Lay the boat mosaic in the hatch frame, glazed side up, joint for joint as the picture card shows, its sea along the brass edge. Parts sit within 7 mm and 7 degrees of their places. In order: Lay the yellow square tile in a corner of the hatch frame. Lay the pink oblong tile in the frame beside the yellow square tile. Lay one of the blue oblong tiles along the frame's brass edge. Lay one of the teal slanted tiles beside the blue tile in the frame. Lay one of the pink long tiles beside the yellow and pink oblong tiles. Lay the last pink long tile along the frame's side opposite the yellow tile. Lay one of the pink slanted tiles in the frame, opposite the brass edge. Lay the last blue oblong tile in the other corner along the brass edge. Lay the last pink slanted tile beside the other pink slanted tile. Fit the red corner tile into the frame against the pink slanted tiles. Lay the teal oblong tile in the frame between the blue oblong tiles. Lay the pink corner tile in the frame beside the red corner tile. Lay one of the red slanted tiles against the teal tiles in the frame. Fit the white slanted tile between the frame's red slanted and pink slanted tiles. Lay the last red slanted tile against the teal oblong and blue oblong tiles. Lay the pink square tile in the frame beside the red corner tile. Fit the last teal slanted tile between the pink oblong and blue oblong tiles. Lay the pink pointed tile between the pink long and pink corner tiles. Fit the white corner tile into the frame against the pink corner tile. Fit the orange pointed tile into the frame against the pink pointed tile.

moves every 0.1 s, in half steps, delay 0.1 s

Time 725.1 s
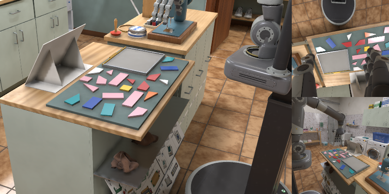C529 R536611653500600500443500418153t500408676i530590678m500590678r470590678e620514609

hold
B505500504
B518500515
B533501527
R492504502 B539501533
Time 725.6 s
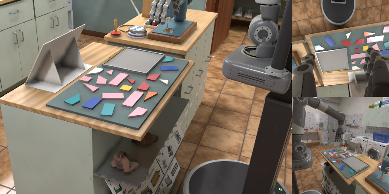C529 R531610652499600500446500416153t500408676i530590678m500590678r470590678e617514611

B535501528
B521500517
R506496499
hold
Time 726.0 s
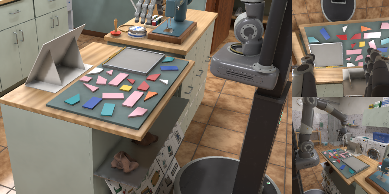C529 R515611651500600500452500412153t500408676i530590678m500590678r470590678e604514616

hold
hold
hold
hold
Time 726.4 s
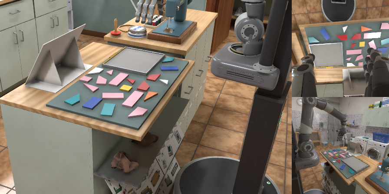C529 R516611651500600500452500412153t500408676i530590678m500590678r470590678e604514616

R486500502497510499500
R466500508496524497500
R443500512494538496500
R427498515492550497500
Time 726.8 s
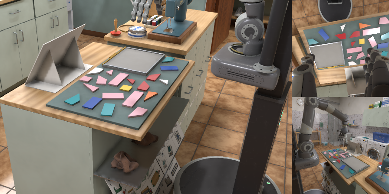C529 R511611652501600498441499419153t500408676i530590678m500590678r470590678e600514617

R411496518488560499500
R401498521487568502500
R397498521488570503500
R399496520488570503500
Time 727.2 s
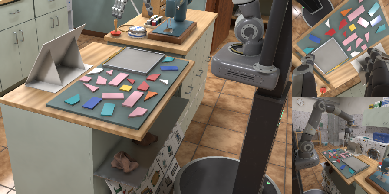C529 R491610656499599489410495456153t500408676i530590678m500590678r470590678e582521622

R399496520487570506500
R399498520489572510500
R399498520490570511500
R400496517491570513500
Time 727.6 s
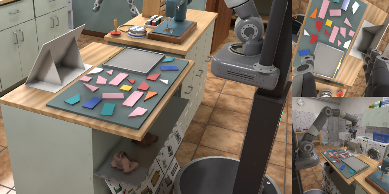C529 R468609660489598484401490510153t500408676i530590678m500590678r470590678e565531627

R398496518493570512500
R399496520494570514500
R398496518497570517500
R400496517499568516500
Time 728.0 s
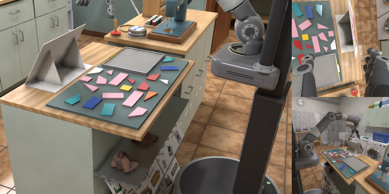C529 R445609664473596489422486561153t500408676i530590678m500590678r470590678e553541628

R409494515501562515500
R419496512502554513500
R438496510502542513500
R457498507503528510500
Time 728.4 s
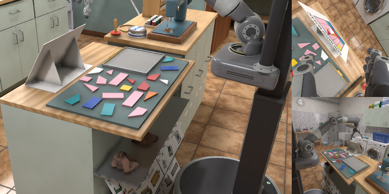C529 R426608667464593503457481588153t500408676i530590678m500590678r470590678e542553626

R478496504503514505500
hold
hold
hold
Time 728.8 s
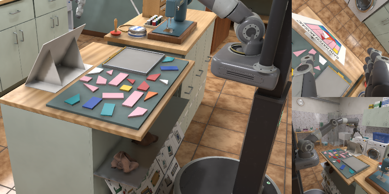C529 R422608668462592507467479592153t500408676i530590678m500590678r470590678e539558626

hold
hold
Ri500506498r500506497
Ri500517492r500517492
Ri500524486r500522488
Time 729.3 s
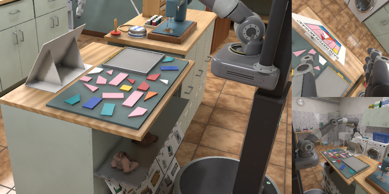C529 R422608668461592507466478592153t500408676i530591678m500590678r470591678e539558626

Ri500520488r500522487
Ri500516489r500517488
Ri500513490r500514489
Rr500508493
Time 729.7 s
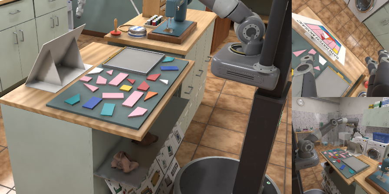C529 R422608668461592507466478592153t500407676i530617664m500590678r470617664e539557626

hold
R502500499t500504500m500496500
R508500494500498500500t500512500m500488500
R515500486499494498500
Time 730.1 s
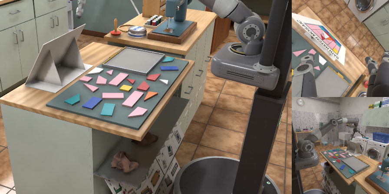C529 R422608668461592507466478592153t500408676i530624657m500589678r470624657e539557626

R528504475500490496500t500510499m500489499
R536512469499488494500t500508499m500489499e523464469
R545520460498486492500t500507500m500489500
R550526456500482491500t500507500m500488500
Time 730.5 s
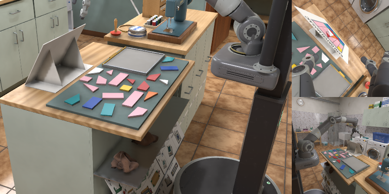C529 R428610663463593504460480589129t500422676i530625657m500574678r470624657e544550621

R552532455502482490500t500507500m500487500
R553538452501482488500t500507500m500488500
R553542452499482489500t500508499m500488500
R551546453499482489500t500508500m500488500
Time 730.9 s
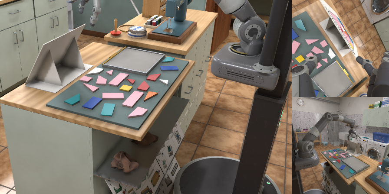C529 R439617653469595500446482583106t500429676i530625657m500559678r470624657e551541615

R552550455502482490500t500509500m500488496
R551554453502482490500t500509500m500488490
R551556453502482490500t500510500m500487483
R551560453504482489500t500510500m500489486
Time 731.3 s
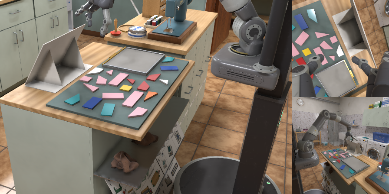C529 R450628643476597497434486574082t500438676i530625657m500543674r470624657e557536611

R553564452504482489500t500510500m500496493
R552566451502482490500t500511495m500497498
R551570453502482490500t500512489m500499499
R551574453505482491500t500511485
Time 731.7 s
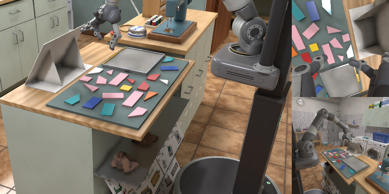C529 R462642632483598497424489564060t500450675i530625657m500533661r470624657e560533607

R551576453505482491500t500509487
R553578452505482491500t500503493
R551580453505482493500t500501496e490510474
R551582453505482493500t500501498e486514471
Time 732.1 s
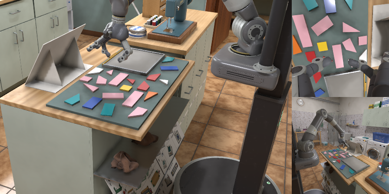C529 R474659621490599498415492552046t500463660i530625657m500532660r470624657e560534603

R546576458504482494500t500503499e484516477
R541568465504484494500t500501503i500499501m500495499r500499501
R532552474503490496500t500502500i500500499m500500501r500501500
R521536479501494497500i500499501m500495499r500498502
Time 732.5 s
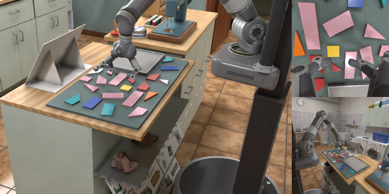C529 R484676612495600501408495539044t500464658i530625657m500532660r470624657e556537597

R511518490501496497500t500501499i500501499m500502501r500500499
Ri500504496m500502500
Ri500503497r500504496
Rr500503497
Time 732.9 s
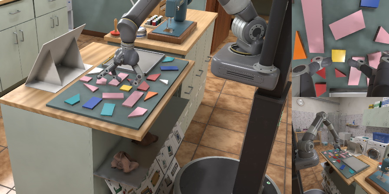C529 R487681610496600502407496536042t500465658i530623659m500530660r470621661e555539596

R500500500i500503497r500503497
R503510496
R508522494r500503497
R506522495r500503497
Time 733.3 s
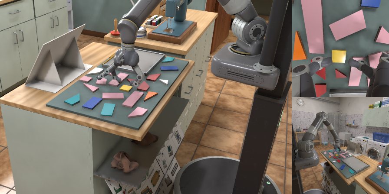C529 R487683609496600501407496536044t500465658i530622659m500532660r470619662e554539596

R502518499r500503497
R500514500r500503497
R500512500
R500508500
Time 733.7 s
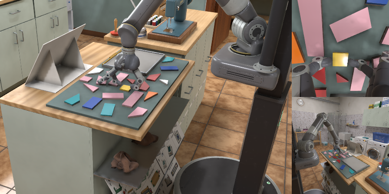C529 R488687609496600502407496536044t500465658i530622659m500532660r470616664e552541596

hold
Rr500507494
Rr500508493
Rt500506500i500502498m500496500r500509492
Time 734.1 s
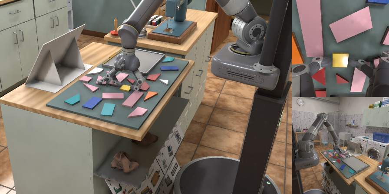C529 R488688609496600502407496536044t500465658i530622659m500532660r470617663e552542595

Rm500490500r500507494
Rt500506500m500495500
Rt500500499i500503497m500499499
Rt500501499i500502498m500497498r500499500
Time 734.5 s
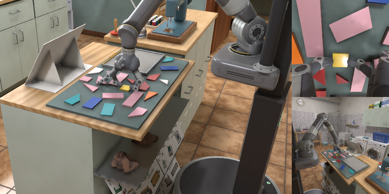C529 R488687609496600502407496536038t500469659i530621660m500529661r470624658e552542596

Ri500499500r500496503
Rt500502499i500499501r500496504
Rr500494505
Ri500501499r500493506
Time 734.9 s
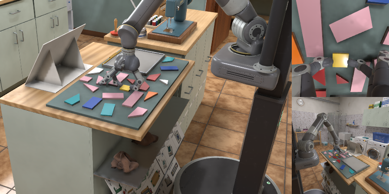C529 R488688609496600501407496536038t500468658i530617664m500530661r470621660e552542596

R500496500r500495504
R500494500
R500494500i500498501
Ri500497502
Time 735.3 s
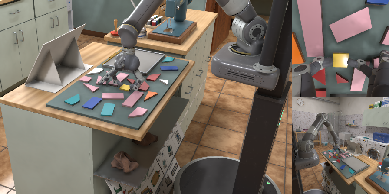C529 R488687609496600502407496536038t500468658i530618663m500530661r470615665e552541596

R501496502i500496503r500499500
R502490504
R505474515i500498502r500498501
R511460528
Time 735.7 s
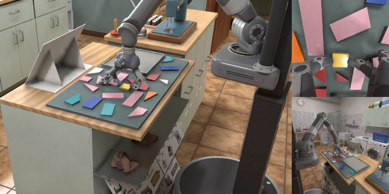C529 R488685609496600502407496536038t500468658i530614666m500530661r470614665e553541596

R521458548
R527462565i500502498
R529474579
R534486588
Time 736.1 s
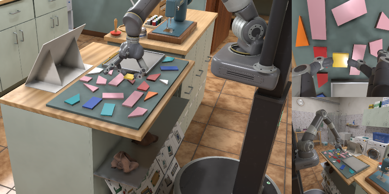C529 R493676621496600501407495536038t500468658i530614666m500530661r470613666e559534601

R535494592i500498501
R538498593
R537500591
R535500592
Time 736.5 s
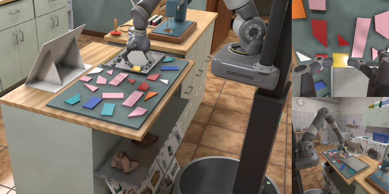C529 R501675641496600501407496536038t500468658i530613666m500530661r470613666e562531612

R536498594
R536498594
R535500592
R535500592e504504540
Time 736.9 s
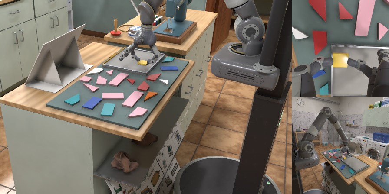C529 R509675662496600501407496536038t500468658i530613666m500530661r470613666e564531623

R535500592e504506540
R537500591
R538500593
R536500594
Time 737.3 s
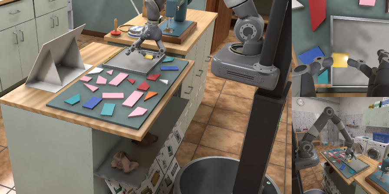C529 R517675683496600501407496536038t500468658i530613666m500530661r470613666e565532633

R535502592
R534504590
R533506582
R528510571
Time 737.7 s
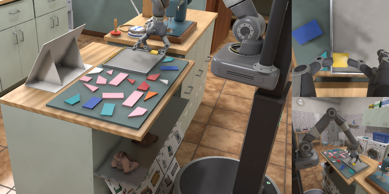C529 R525676703496600501407496536038t500468658i530613666m500530661r470613666e567535645

R521512552
R515510535
R507506519503500501500
hold
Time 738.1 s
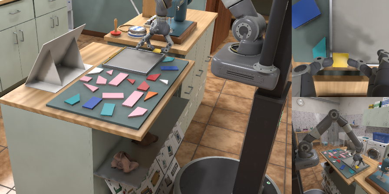C529 R529678713496600501407496536038t500468658i530613666m500530661r470613666e568539652

hold
hold
R503508496500502500500
R505516496499502498500
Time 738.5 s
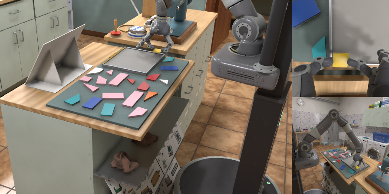C529 R529679714496600502407495536038t500468658i530613666m500530661r470613666e568539653

R503518496
R500516500
R500514500
R500512500
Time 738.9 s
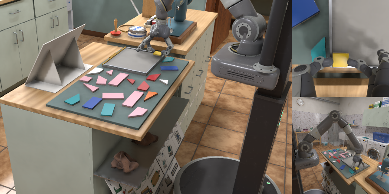C529 R529683713497600502407497537038t500468658i530613666m500530661r470613666e566541654

R503506501
R506502504
hold
hold
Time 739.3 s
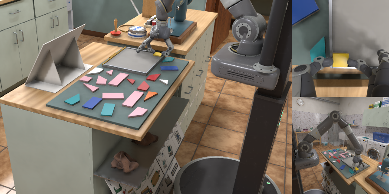C529 R530684714497600502407496537038t500468658i530613666m500530661r470613666e566542655

hold
Rt500501500m500498499
Rt500499500m500499500
Rt500498500m500502500
Rt500497500m500503500
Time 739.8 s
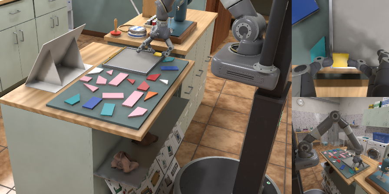C529 R530684713497600502407496537038t500468658i530613666m500529661r470613666e566542655

Ri500504497r500504497
Ri500508494r500508494
Ri500509493r500509493
Ri500507494r500508494
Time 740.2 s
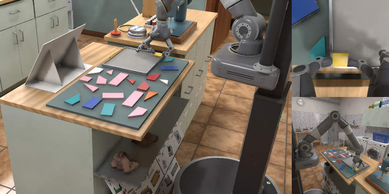C529 R530684713497600502407496537043t500466658i530618662m500532661r470618662e566542655

R500498500i500505496r500505496
R500494500
R497484493500498500500
R491474478500490500500r500501499
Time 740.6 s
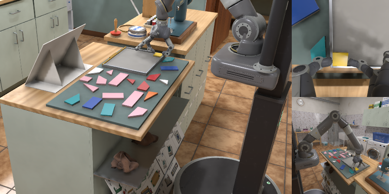C529 R530683713497600502407496537044t500465658i530624657m500532661r470624658e566541655

R484470461500482500500
R475472443500474500500
R467478427500466500500e502476459
R462484416500462500500e500480458
